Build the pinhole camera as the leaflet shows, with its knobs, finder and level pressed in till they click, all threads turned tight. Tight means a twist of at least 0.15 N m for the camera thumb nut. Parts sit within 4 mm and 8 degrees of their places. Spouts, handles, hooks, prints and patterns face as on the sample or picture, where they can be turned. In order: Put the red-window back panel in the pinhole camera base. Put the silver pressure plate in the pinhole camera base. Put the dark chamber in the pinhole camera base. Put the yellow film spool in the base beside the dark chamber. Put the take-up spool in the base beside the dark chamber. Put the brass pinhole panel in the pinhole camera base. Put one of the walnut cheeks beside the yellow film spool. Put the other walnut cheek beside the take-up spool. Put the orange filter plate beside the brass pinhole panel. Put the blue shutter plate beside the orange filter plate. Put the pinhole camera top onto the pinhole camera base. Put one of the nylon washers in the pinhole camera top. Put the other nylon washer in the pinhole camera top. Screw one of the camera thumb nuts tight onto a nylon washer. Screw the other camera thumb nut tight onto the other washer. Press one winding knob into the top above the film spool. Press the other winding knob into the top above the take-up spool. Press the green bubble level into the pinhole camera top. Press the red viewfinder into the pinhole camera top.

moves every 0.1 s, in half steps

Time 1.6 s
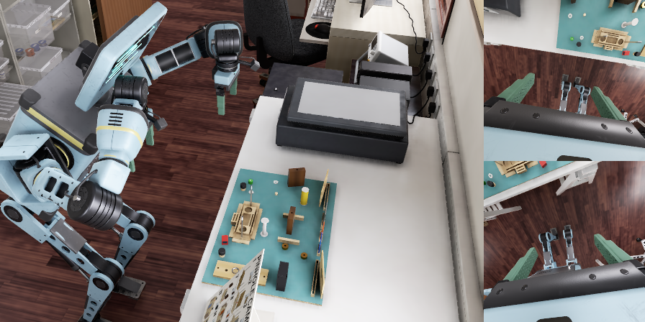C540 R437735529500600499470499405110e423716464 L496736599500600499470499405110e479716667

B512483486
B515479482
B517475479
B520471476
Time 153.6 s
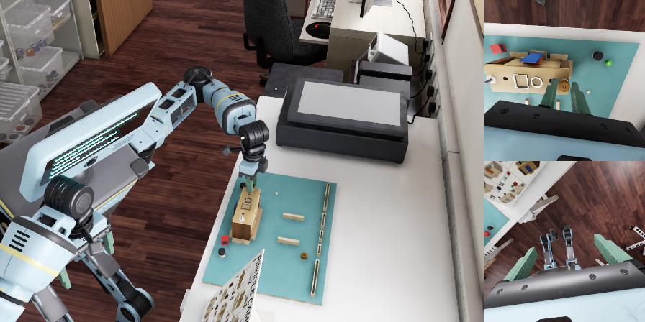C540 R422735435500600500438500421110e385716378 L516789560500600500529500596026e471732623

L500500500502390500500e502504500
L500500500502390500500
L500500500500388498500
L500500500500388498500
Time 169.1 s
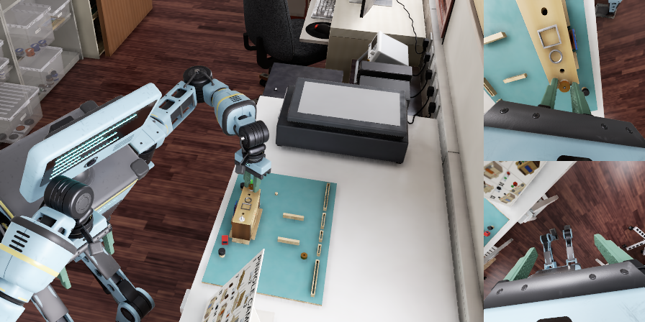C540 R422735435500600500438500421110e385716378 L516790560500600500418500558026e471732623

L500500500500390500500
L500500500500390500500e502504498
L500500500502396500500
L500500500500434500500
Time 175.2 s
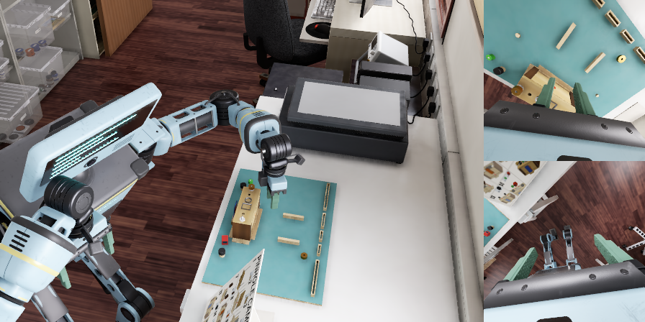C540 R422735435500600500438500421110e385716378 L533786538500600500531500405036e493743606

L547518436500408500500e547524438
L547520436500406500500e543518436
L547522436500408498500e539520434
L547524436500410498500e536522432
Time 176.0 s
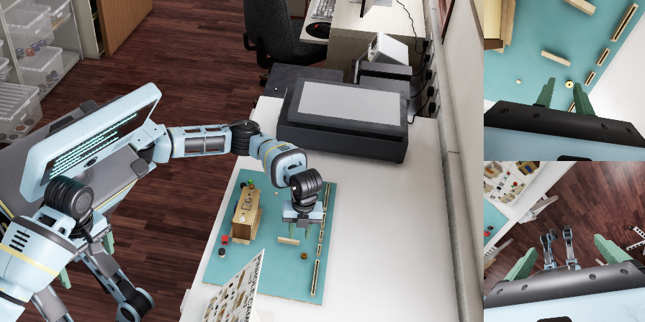C540 R422735435500600500438500421110e385716378 L552797513500600500600500501036e509752578

L526528465500450498500
L519526475500462498500
L513524483498476500500
L506520492498488500500
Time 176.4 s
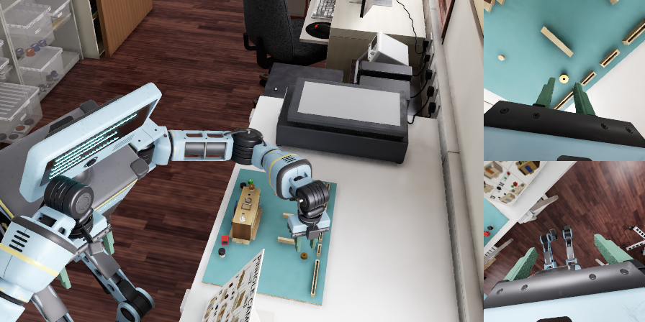C540 R422735435500600500438500421110e385716378 L556803508500600499597500526036e511755570

L502512496500494500500
hold
hold
hold
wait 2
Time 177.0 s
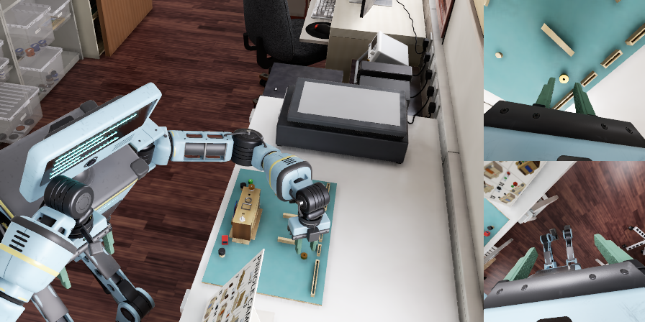C540 R422735435500600500438500421110e385716378 L556803508500600500596500527036e511756570

L500514500
L498528500
L498532500
L500528500
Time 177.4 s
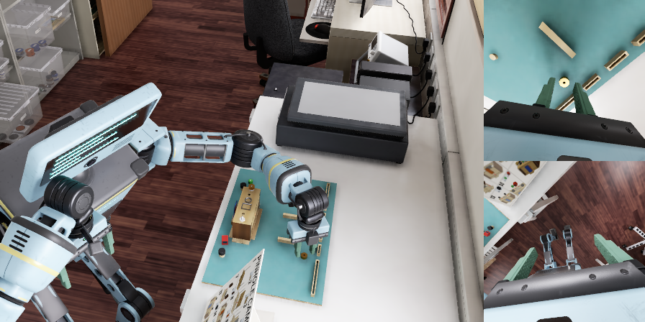C540 R422735435500600500438500421110e385716378 L555808508500600500596500527036e510757570

L500522500
L500514500
L500508500
hold
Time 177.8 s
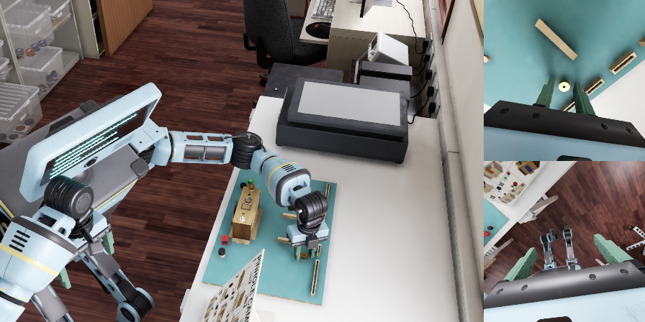C540 R422735435500600500438500421110e385716378 L555811508500600500596500527036e510759570

hold
L500500500500502498464
hold
L500500502500500500500
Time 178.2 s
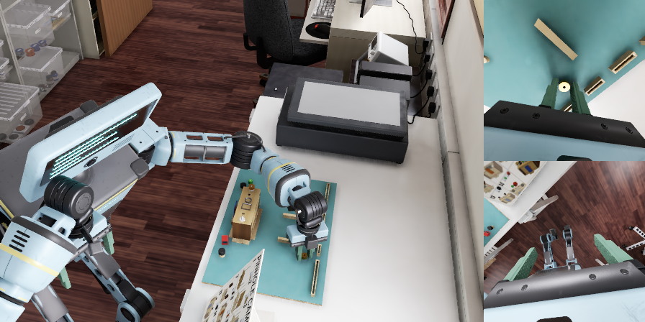C540 R422735435500600500438500421110e385716378 L555812508501600500596499527019e510759570

hold
hold
hold
L498486500500496500500
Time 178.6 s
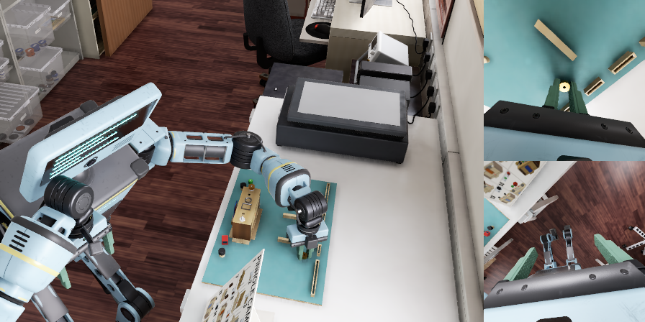C540 R422735435500600500438500421110e385716378 L555812508500600500596500527018e510759570

L494472502500488500500
L482462507500470500500
L467462512500450500500
L455460518500432500500
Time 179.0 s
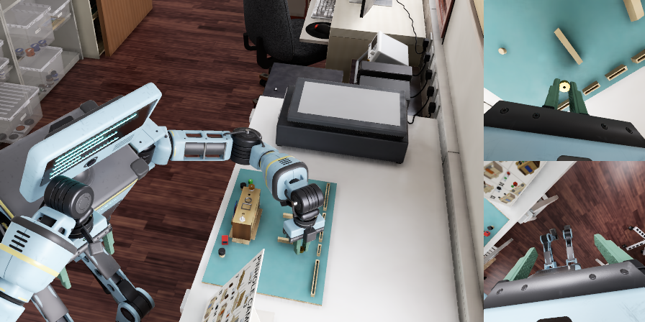C540 R422735435500600500438500421110e385716378 L552804509501600500588499548018e509757574

L447458521500420502500
L443458523500412502500
L441460523500410502500
L441464523500408502500e486478541
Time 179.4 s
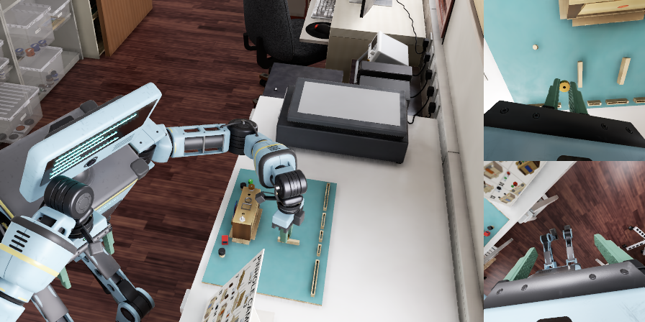C540 R422735435500600500438500421110e385716378 L539795514501600500543500590018e507754583

L441464523500406502500e486478537
L441466523500406500500
L441468525500408500500
L441470523500408502500
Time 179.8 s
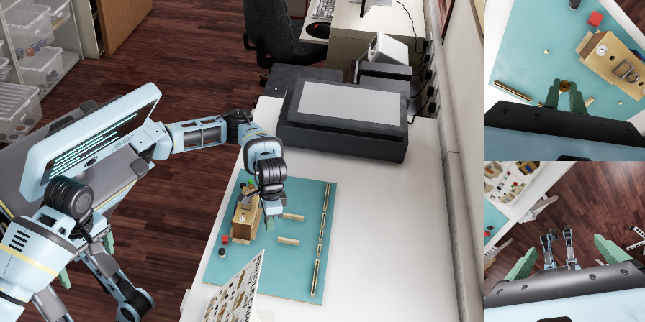C540 R422735435500600500438500421110e385716378 L527788519501600499475501597018e503750591

L443472523500410502500
L447478519500418502500
L453482518500426502500
L459488516500436502500
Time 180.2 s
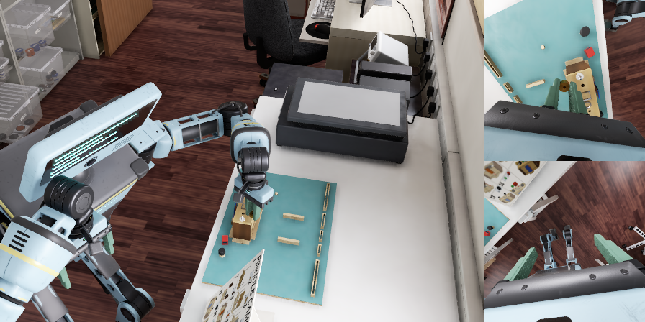C540 R422735435500600500438500421110e385716378 L515783523501600500423501564018e500747597

L465494514500446500500
L473502511500458500500
L482508507500470502500
L490512503500482502500
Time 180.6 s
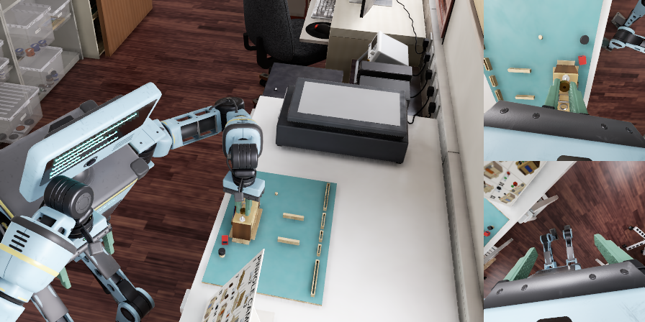C540 R422735435500600500438500421110e385716378 L509783526500600500407500536018e498746600

L498512502500494500500
L500508500
hold
hold
hold
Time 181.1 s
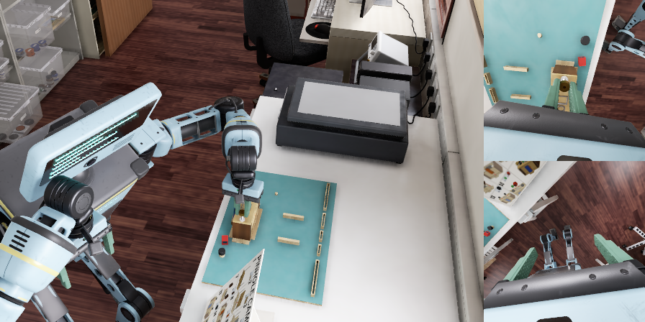C540 R422735435500600500438500421110e385716378 L508785526500600500406500534018e497746601

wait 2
L502502500
L502506500
L500508500
L500510500
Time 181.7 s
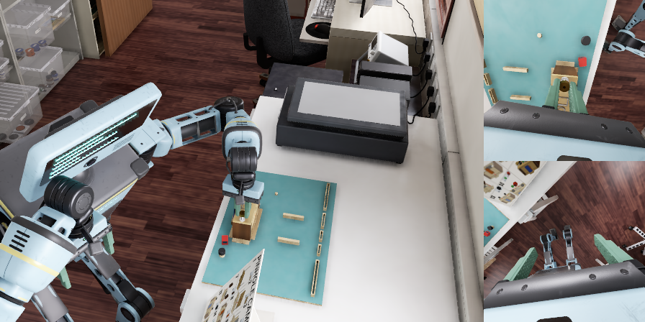C540 R422735435500600500438500421110e385716378 L509786526500600500406500534018e497746601

L500510500
L500510500
L500512500
L500514500
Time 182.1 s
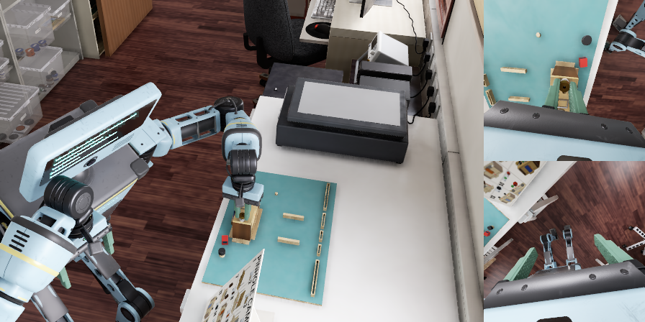C540 R422735435500600500438500421110e385716378 L509788526500600500406500534018e497747601

L500510500
L500506500
hold
hold
L500502498500548500500
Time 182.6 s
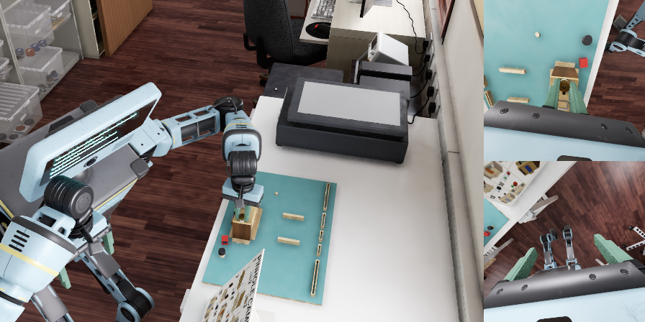C540 R422735435500600500438500421110e385716378 L509789526500600500406500534018e497747601

L500502498500596500500
L500502498500614500500e500498502
L500502498500616500500
L500502498500618500500
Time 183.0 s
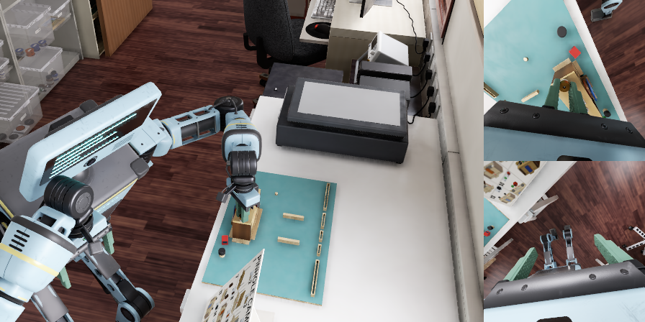C540 R422735435500600500438500421110e385716378 L509789526500600500456500590018e497747601

L500502498500618500500
L500502500500618500500
L500502500500618500500
L500502498500618500500e502494498
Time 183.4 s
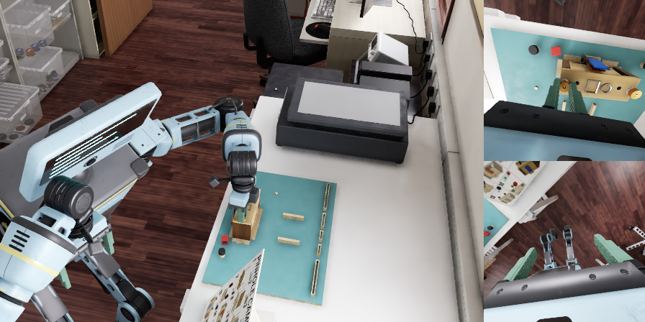C540 R422735435500600500438500421110e385716378 L509789526500600500541500591018e497747601

L500502498500618500500
L500502500500618500500
L500502500500618500500
L500502498500616500500
